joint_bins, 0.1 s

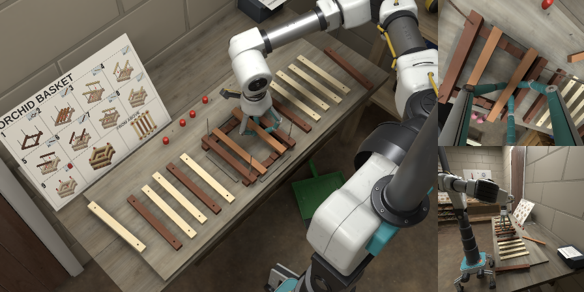R joints 81 49 -100 110 -106 85 -26, 420 -202 58, 0 -16 -99, 0 -99 16, 26, tips 0 -17 198, 17 11 200, -18 11 199. Torso joints 460. Base. Camera -75 430 1264, 38 -36 -85, -70 -71 -1

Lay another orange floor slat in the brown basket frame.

128 125 127 127 126 130 129 16 128 128 128 128 128 128 128 128 128 128 128 128 128
